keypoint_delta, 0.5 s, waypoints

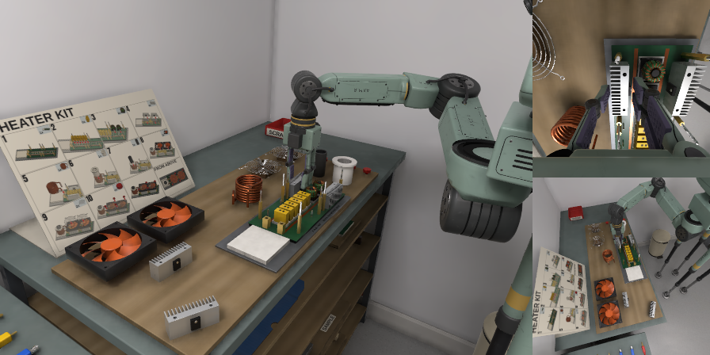R 104 443 952, 0 100 0, 84 0 -54, 37. Base. Camera 514, 2 42 91, 100 -4 0

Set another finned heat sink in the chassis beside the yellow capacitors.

R498467496500500499500500499 B500500500
